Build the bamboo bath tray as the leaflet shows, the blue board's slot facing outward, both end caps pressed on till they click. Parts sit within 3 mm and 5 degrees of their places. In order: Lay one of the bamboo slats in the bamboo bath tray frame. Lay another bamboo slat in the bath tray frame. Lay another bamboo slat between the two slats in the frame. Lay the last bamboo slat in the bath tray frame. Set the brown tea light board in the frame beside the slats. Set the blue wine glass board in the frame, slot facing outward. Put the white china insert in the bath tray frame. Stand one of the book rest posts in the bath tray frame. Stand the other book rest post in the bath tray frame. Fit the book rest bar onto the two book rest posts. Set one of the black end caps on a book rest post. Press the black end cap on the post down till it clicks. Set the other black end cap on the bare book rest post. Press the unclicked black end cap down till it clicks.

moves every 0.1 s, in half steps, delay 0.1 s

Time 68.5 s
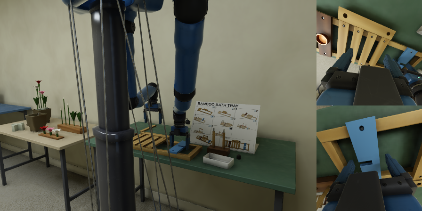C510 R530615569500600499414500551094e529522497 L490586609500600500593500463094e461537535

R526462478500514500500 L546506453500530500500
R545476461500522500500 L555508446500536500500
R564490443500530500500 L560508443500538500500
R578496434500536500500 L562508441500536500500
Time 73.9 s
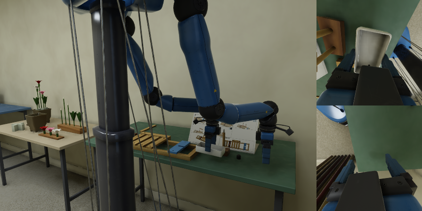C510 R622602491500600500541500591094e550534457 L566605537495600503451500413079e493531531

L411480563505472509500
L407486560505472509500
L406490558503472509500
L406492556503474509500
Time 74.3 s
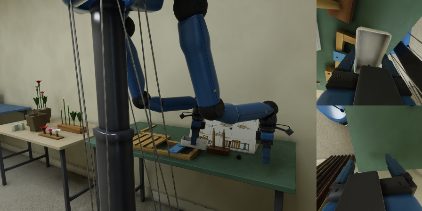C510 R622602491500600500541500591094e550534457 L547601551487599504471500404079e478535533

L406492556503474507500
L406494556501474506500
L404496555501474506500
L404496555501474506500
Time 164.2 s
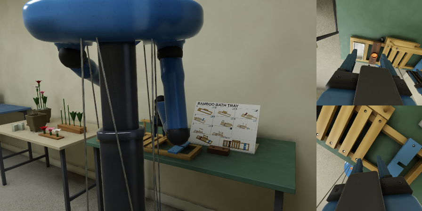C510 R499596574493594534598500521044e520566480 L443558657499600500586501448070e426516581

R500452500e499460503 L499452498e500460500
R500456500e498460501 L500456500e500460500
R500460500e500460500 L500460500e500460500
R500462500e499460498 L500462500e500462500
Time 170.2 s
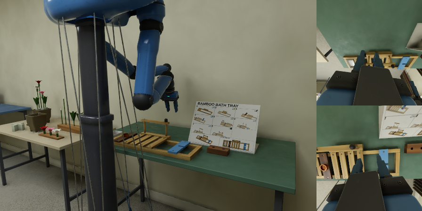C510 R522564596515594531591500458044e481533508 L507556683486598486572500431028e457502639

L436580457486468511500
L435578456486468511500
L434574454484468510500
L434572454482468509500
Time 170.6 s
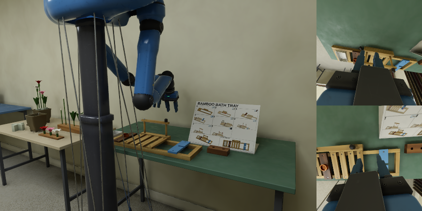C510 R522564596515594531591500458044e481533508 L493574674484594471587500451028e447513635

L436570453481468506500
L436566448481466506500
L437562446482468505500
L438558445480468504500
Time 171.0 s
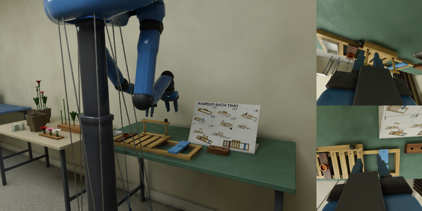C510 R522564596515594531591500458044e481533508 L479589663488588455597500475028e436522630

L439552443480468504500
L447548445481470502500
L456544449484474501500
L469538460487478500500
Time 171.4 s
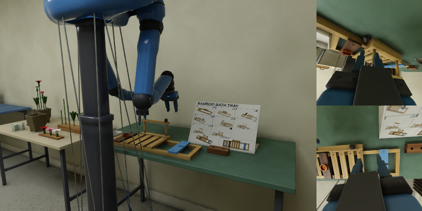C510 R522564596515594531591500458044e481533508 L466600651499581441600500498028e424529623

L479532474489484499500
L488518487494492499500
hold
L500500500
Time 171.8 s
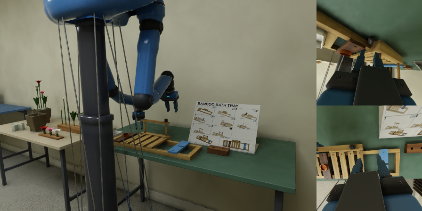C510 R522564596515594531591500458044e481533508 L462606646505577436600500508028e420531621

hold
L501502503
L499522511
L497540519502502501500
L499542515
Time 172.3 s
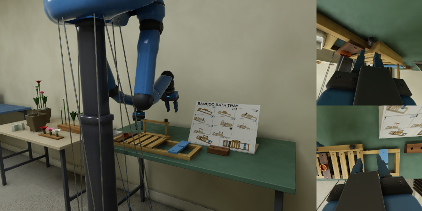C510 R522564596515594531591500458044e481533508 L462608647505577436600500508028e421530623

L501536507504502500500
L499528497
L498522490502502501500
L500518487
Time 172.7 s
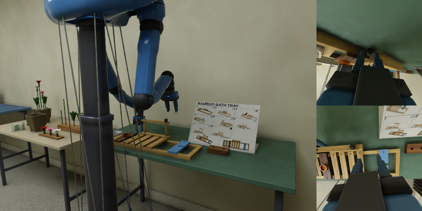C510 R522564596515594531591500458044e481533508 L462616649504578437600500506028e425527628

L502516487
hold
hold
L500500500
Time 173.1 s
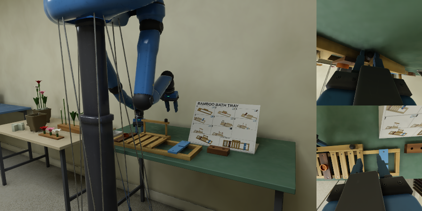C510 R522564596515594531591500458044e481533508 L462620646503578437600500505028e426526629

hold
hold
hold
L500498500500500500472
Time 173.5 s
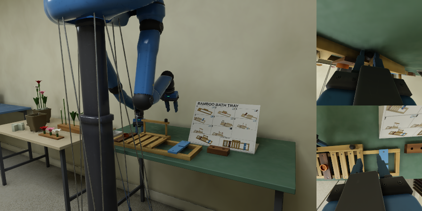C510 R522564596515594531591500458044e481533508 L462620646503578437600500505028e426526629

hold
L500500500
hold
hold
hold
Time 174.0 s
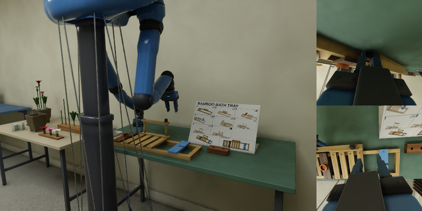C510 R522564596515594531591500458044e481533508 L462620646503578437600500505021e426526629

L500484500
L500454500
L497442501507502499500
L496450503520506501500
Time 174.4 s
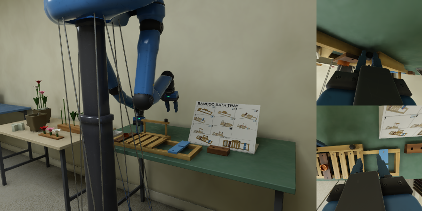C510 R522564596515594531591500458044e481533508 L462615646503578438600500505021e423529625

L494458504529510501500
L495462506533510501500
L496464509533510501500
L496464509534512499500
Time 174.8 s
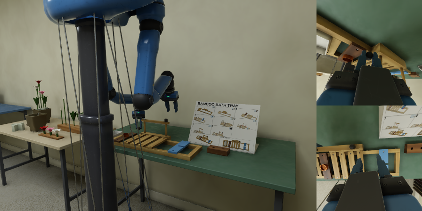C510 R522564596515594531591500458044e481533508 L461605648500589454600500500021e416534611

L496466509535512497500
L496466509535512497500
L496464507535512497500
L499462506535512497500
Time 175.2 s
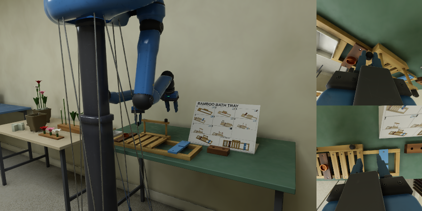C510 R522564596515594531591500458044e481533508 L460597650498598479600500491021e410536601

L500464504533512496500
L501468503534512495500
L504470502534512495500
L503474499533512492500
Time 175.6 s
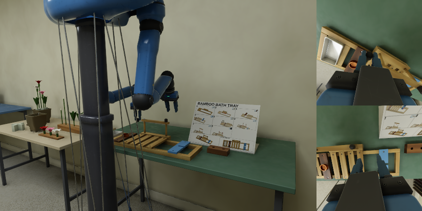C510 R522564596515594531591500458044e481533508 L460590651501600506598500482021e402537592

L504474497533512492500
L504470496533512492500
L507466495532512489500
L510468489532514489500
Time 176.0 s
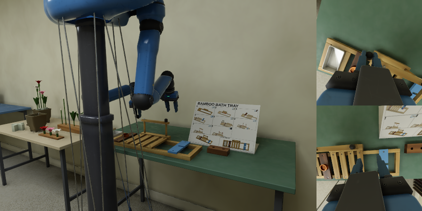C510 R522564596515594531591500458044e481533508 L461583650508595530596501473021e393536585

L514472485532514489500
L521478481532514489500
L524486478531514487500
L525492477529514486500
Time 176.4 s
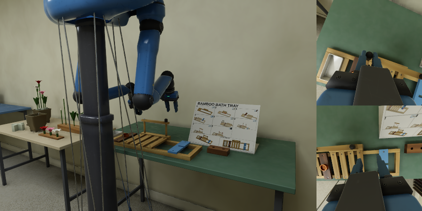C510 R522564596515594531591500458044e481533508 L464577647520584551593501463021e381534582

L525498477529514486500
L524502478527512487500
L521504481521510488500
L514504485515508492500
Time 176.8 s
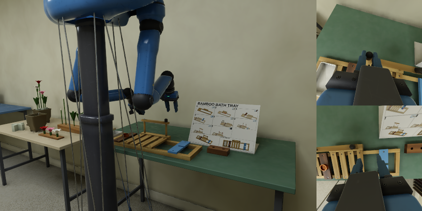C510 R522564596515594531591500458044e481533508 L470576642533568565589501454021e373532585

L510502489511506492500
L509502491510506494500
L508502493509506496500
hold
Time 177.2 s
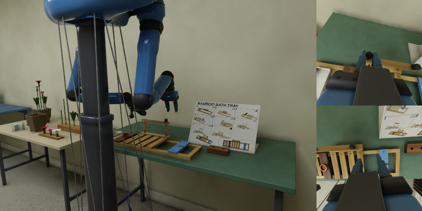C510 R522564596515594531591500458044e481533508 L473577640541559570586500449021e370531588

hold
hold
L500510500
L500520500
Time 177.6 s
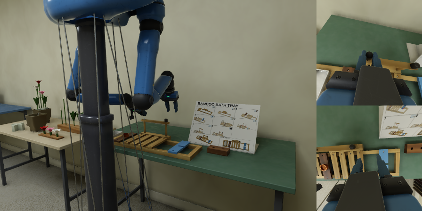C510 R522564596515594531591500458044e481533508 L473577639543557570586500448021e370531588

L500522500
L498520499
L500518500
L500514500
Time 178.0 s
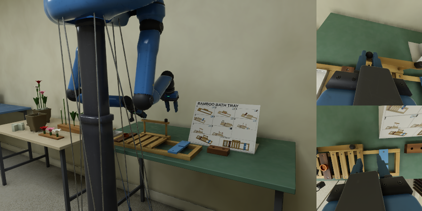C510 R522564596515594531591500458044e481533508 L473582639542557570586500448021e370531588

L500508500
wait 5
L500502500
hold
hold
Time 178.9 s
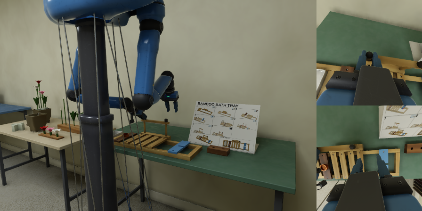C510 R522564596515594531591500458044e481533508 L473584639543557570586500448021e371531588

L500502500500500500513
hold
hold
hold
hold
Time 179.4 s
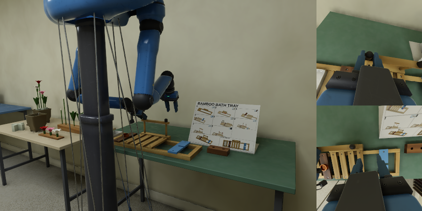C510 R522564596515594531591500458044e481533508 L473584639543557571586500448033e371531588

hold
L498498499494500504500
L498494499487500507500
L498492499480498513500
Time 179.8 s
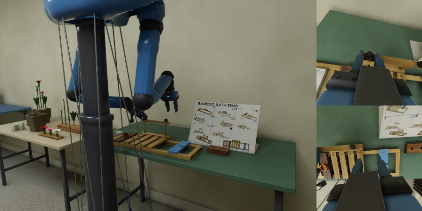C510 R522564596515594531591500458044e481533508 L473584639541560569586500448034e371531588

L499490497474498516500
L500488496471500519500
L499490497468502520500
L499490497466500519500
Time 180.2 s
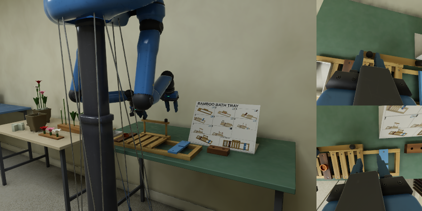C510 R522564596515594531591500458044e481533508 L472581638533577555586501449034e375533585

L499492497468500520500
L500494500468500520500
L500494500468500520500
L500494500468500520500
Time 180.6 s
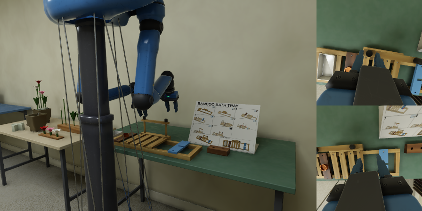C510 R522564596515594531591500458044e481533508 L472580638520592534585500448034e386535585

L501496503468500520500
L501498503471498519500
L501498503473498518500
L501498503478500513500
